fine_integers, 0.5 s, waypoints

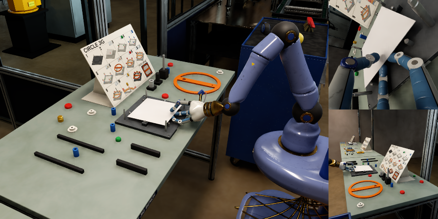R 567 179 35, 93 3 -38, -38 -1 -93, 18, tips 0 -17 147, 14 9 147, -15 9 147. Base. Camera 126 1196 747, 37 -76 -53, -90 -44 0
56743,17945,3503,-15026,14637,-9834,1820,0,-1675,14665,1422,887,14689,-1539,893,14697,0,0,0

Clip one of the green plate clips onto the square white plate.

53109,17883,5355,-15543,15075,-9435,1729,0,-1687,14671,1366,823,14651,-1460,797,14699,-12,4,0
